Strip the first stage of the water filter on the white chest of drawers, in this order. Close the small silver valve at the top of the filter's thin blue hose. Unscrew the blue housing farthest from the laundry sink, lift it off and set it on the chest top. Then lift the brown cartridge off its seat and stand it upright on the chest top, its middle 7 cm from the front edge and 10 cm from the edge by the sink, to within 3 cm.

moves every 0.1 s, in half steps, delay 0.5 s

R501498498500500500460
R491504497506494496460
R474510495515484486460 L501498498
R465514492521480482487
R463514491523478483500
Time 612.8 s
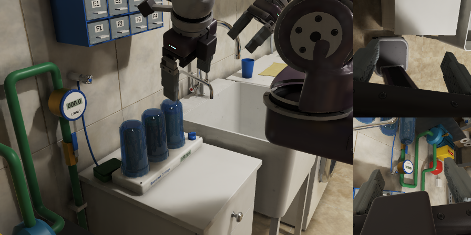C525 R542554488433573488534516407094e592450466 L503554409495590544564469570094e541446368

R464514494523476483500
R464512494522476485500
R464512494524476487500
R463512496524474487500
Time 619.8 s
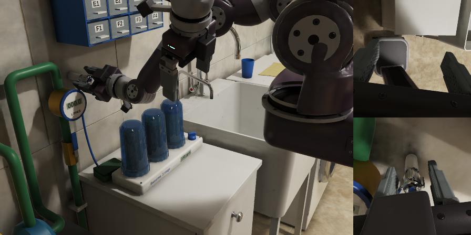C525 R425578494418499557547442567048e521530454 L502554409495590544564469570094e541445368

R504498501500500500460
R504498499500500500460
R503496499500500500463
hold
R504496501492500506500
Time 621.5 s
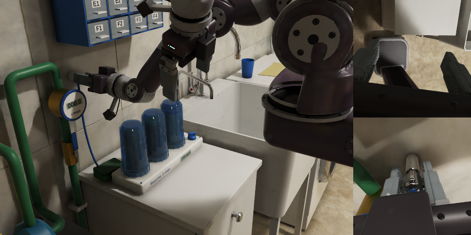C525 R425578495417500556551541575033e522530454 L502554409495590544564469570094e541445368

R499494496447500536500
R499494496466500524500
hold
hold
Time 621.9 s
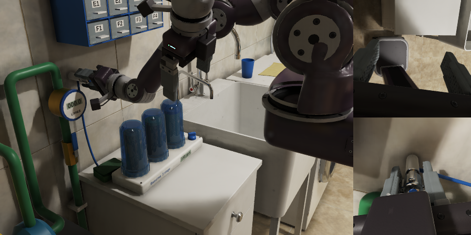C525 R425578495417500556520594529033e522530454 L502554409495590544564469570094e541445368

R501492496497498503500
hold
hold
R501492498499500502540
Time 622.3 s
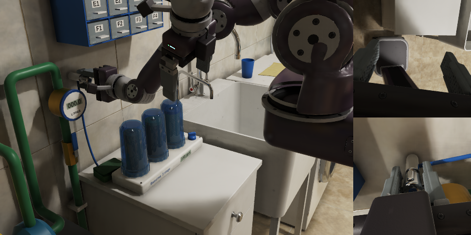C525 R425579495418500557497600496033e522531454 L502554409495590544564469570094e541445368

R501492498499500502540
R501496496497500501540
R503502499497500501522
hold
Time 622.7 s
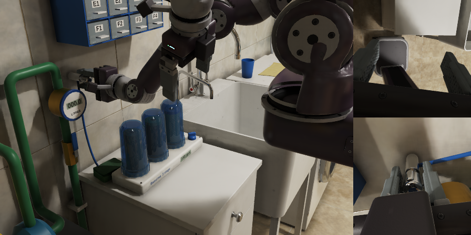C525 R425579494417500556497600495033e522530454 L502554409495590544564469570094e541445368

hold
R515498493499498497500
R536500475494492494500
R553502464487488489500
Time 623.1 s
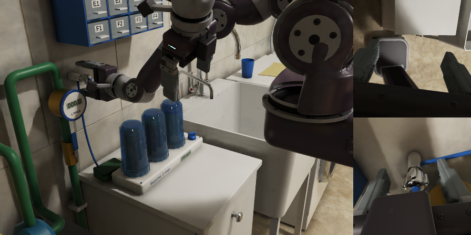C525 R425578494417500556496600494093e522530454 L502554408495590544564469570094e541445368

R563506461481484483500e506412500
R561514464478484479500e507416505 Le498500499
R550522477474486476500
R541524487473488474500
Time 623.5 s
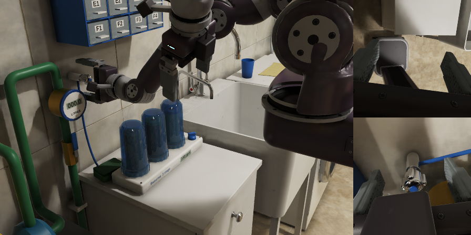C525 R427578493416502555497600493094e522525454 L502554409495590544564469570094e541445368

R538522488473488474500
R538524488473490476500
R537524490473494474500
R535526491474496472500
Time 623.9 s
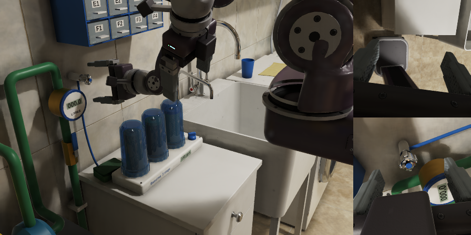C525 R439581484412521543512597479094e524507454 L502554408495590544565469570094e541445368

R532526492474500472500
R529524495474504472500
R527526497475506470500
R522526497476508471500
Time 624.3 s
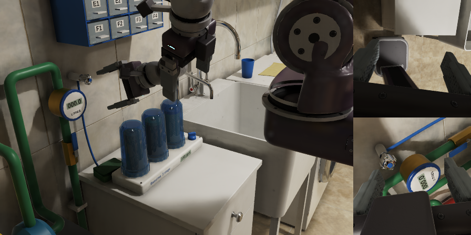C525 R447586482416544530532587461094e528498458 L502554409495590544564469570094e541445368

R520524498479510469500
R520524498481512470500
R520526498483512471500
R517526500483512469500
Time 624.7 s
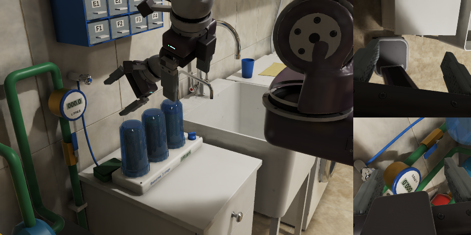C525 R453592480428566520548569445094e529494460 L502554409495590544564469570094e541445368

R517524500483514469500
R519522500485514469500
R517520500488514473500
R513514498492510480500
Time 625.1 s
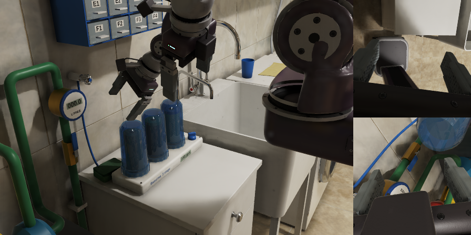C525 R457598480446583514556547432094e528495462 L502554409495590544564469570094e541445368

hold
hold
hold
hold
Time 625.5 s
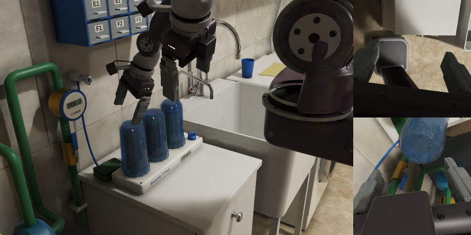C525 R461604480469595508556525421094e526501463 L502554409495590544564469570094e541445368

hold
hold
hold
R504514501498498489500
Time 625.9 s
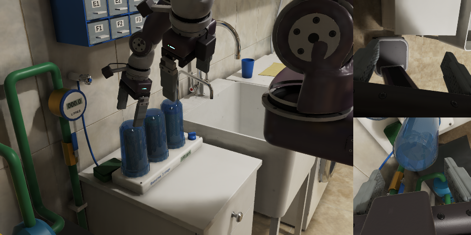C525 R462605480475597507555520419094e526502463 L502554409495590544564469570094e541445368

R505530504497496480500
R507544505495494477500
R505552504494494481500
R503556503496496488500
R504554501499500496500
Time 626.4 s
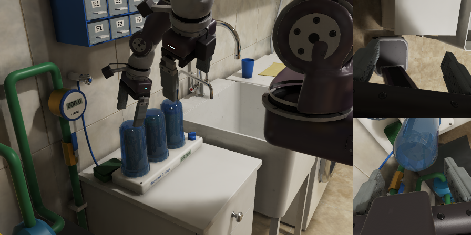C525 R462607480478597506557517419094e525505463 L502554409495590544564469570094e541445368

R504548501501500498500
R502538501
R502522501
hold
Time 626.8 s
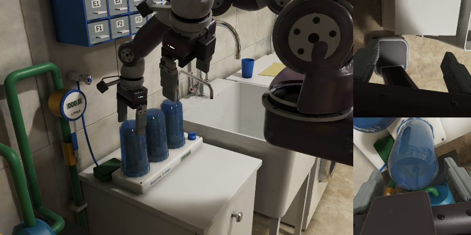C525 R462618481493600502561506421094e523523464 L502554409495590544564469570094e541445368

hold
R503498499
R503498499500500500460
R503498499500500500460
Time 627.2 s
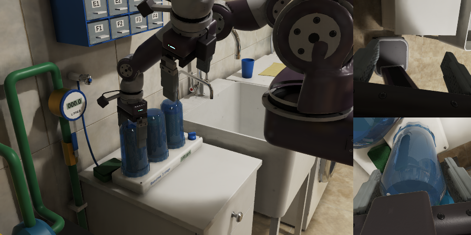C525 R463626481494600502561505421094e524535464 L502554409495590544564469570094e541445368

R503498499500500500460
R501498503500500500490
R501498503502498501490
R501498503504484501490
R501498503504466501500
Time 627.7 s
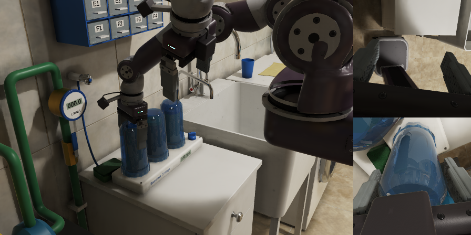C525 R463627481494600502561505421084e524535464 L502554409495590544564469570094e541445368

R501498503506444502500
R501498503508426501500
R499498502512408502500
R499498502511398504500
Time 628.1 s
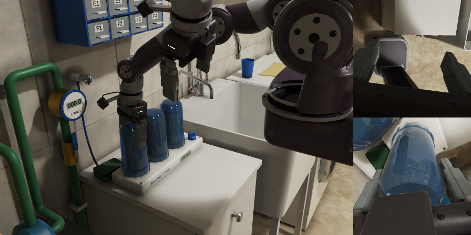C525 R463627481495600501562504422083e524536464 L502554408495590544564469570094e541445368

R499498502511394506500
R497498501509392505500
R497498501506392506500
R498496499505394504500
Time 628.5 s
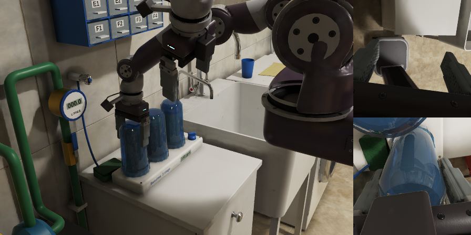C525 R463626481496600500591503458083e524537464 L502554409495590544564469570094e541445368

R498496499506392502500
R498496499506394502500
R500496500508394501500
R500496500510394501500
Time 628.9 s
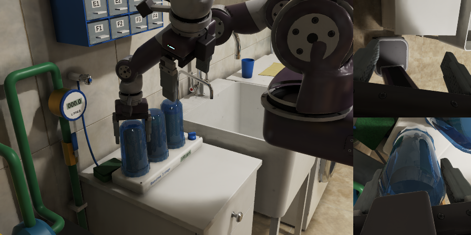C525 R463626481496600502593503538083e524536464 L502554408495590544564469570094e541445368

R500498500511392500500
R500498500513394498500
R500498500515392501500
R500498500514392503500
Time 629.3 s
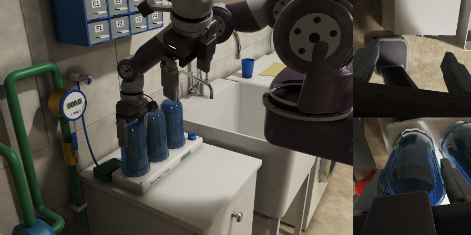C525 R463626481494600500535502593083e524535465 L502554409495590544564469570094e541445368

R499498502513392505500
R499500502513392505500
R497500501513396507500
R497500501510394508500
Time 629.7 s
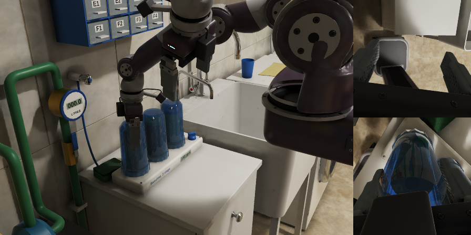C525 R463626481496600498456500590083e524536465 L502554409495590544564469570094e541445368

R497500501510392508500
R497500501508394507500
R498500499504404506500
R498500499503420503500
